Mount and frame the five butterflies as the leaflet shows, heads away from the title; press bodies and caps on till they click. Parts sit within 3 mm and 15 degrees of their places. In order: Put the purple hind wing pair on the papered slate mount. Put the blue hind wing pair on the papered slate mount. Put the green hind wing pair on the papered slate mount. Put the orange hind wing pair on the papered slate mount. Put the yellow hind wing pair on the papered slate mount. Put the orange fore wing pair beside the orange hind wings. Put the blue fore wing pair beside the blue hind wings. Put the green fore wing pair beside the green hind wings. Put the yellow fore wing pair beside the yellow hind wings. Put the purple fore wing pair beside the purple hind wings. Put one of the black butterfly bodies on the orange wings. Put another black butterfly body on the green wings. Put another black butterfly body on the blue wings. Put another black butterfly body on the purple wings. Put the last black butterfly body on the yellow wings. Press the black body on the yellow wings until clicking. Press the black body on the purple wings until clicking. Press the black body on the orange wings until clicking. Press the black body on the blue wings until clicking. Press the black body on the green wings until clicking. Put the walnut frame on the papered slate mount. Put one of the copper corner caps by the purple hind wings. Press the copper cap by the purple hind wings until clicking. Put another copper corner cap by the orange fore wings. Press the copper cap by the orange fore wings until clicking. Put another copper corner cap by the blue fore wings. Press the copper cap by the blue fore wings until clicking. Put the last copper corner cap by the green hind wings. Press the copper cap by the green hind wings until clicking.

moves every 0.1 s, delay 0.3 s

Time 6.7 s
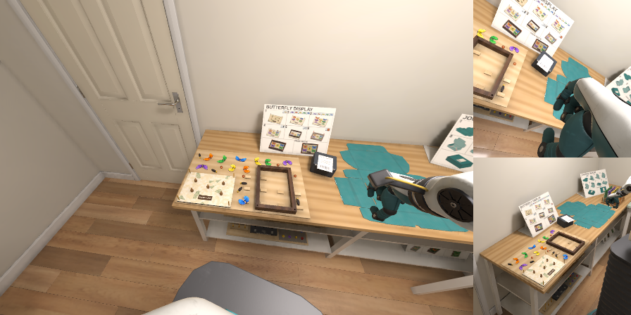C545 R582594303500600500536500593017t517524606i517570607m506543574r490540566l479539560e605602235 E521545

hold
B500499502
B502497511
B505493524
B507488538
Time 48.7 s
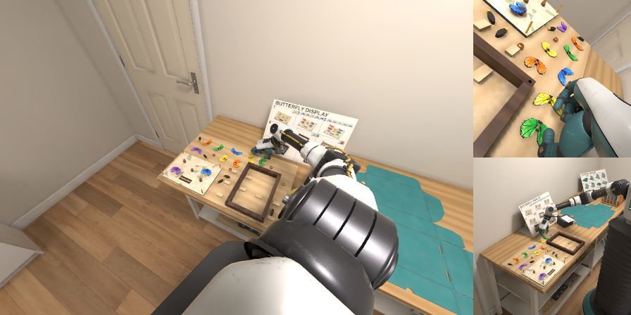C549 R531672401500600500408500538018t517524606i517570608m506543574r490540566l479539559e568595321 E454549

R502517498
R501516499
R499513499
R499510499
R499506498
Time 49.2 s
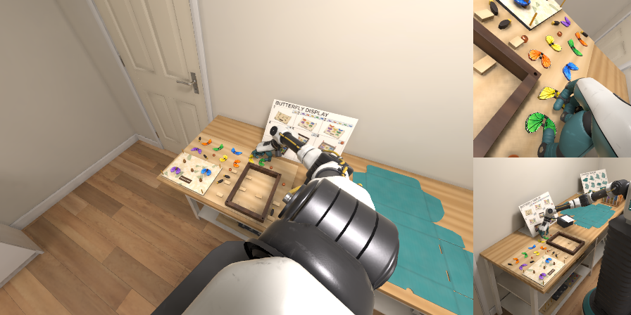C549 R532678401500600500407500538018t517524606i517570608m506543574r490540566l479539559e564598321 E454549

R499504498
hold
hold
hold
Rt500505500i500495501
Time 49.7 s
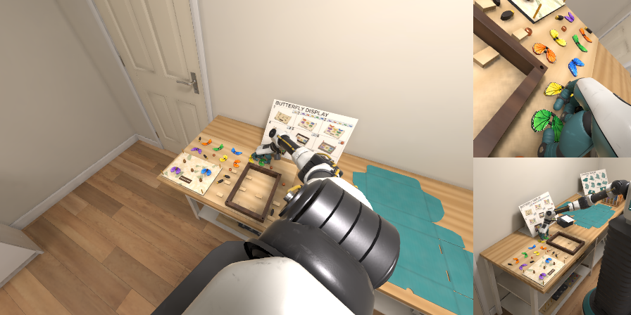C549 R532683401500600500407500538018t517524606i517570607m506543574r490540566l479539559e559601322 E454549

hold
hold
Ri501495500
Rt501501500i501495500
Rt500497500i501495500
Rt500498500i500499500
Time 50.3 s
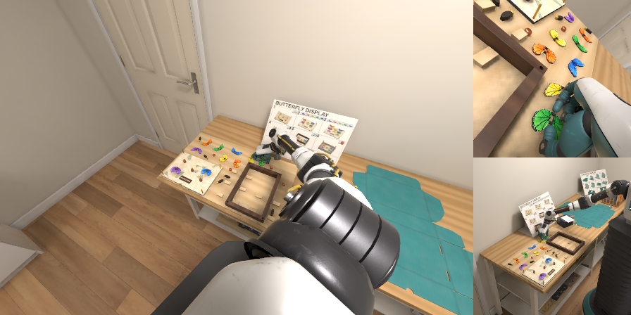C549 R532683401500600500407500538012t517528606i517566608m506543574r490540566l479539559e559601322 E454549

Rt500502499i500498499m500500498r500500498l500500499
Rt500505498i500497498m500500497r500500497l501500497
Rm500500497
Ri501496499m500500497r500500497
Rt501503499m500500497r500500497l500500498
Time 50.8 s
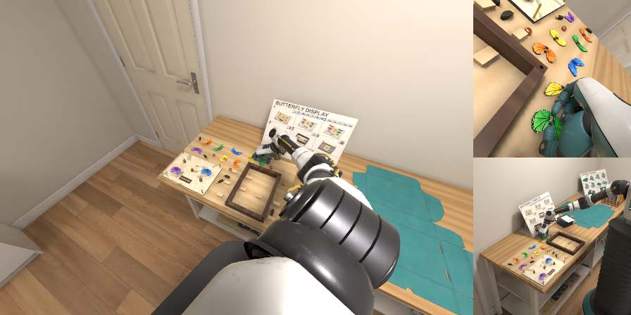C549 R532683401500600500407500538010t517528606i518563607m506543573r490540565l478539559e559601322 E454549

Rm500500497l500500498
Rm500500497r500500497l500500498
Rm500500497l500501498
hold
R499496498m500501498r499501498l500501498
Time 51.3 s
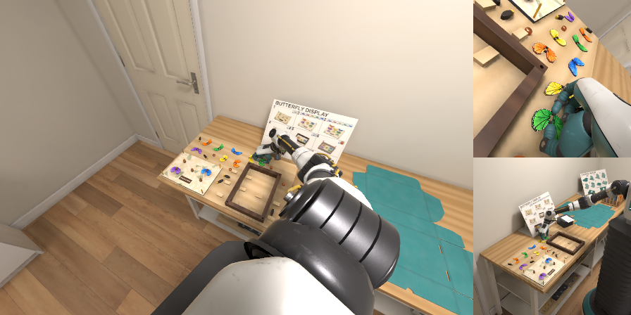C549 R532683401500600500407500538009t517530606i518563608m506543568r491540561l479539555e559601322 E454549

R499493498
R499488499t500502499l500501499
R499484498t500501499i500497499r500501500
R500480498m500500501r500501501l500500501
R500477499
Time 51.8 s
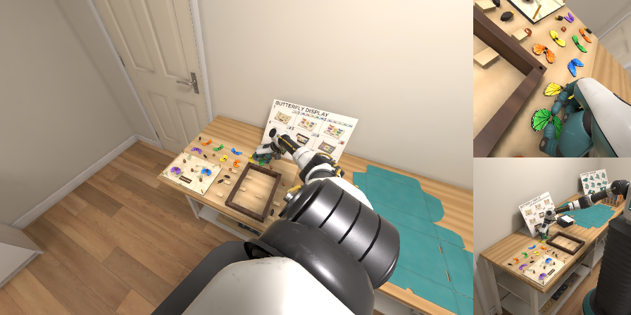C549 R532681401501600500407501538008t518530606i518562608m506544565r490541558l478541552e560600321 E454549

R500473499
R499472498
R499480498
hold
hold
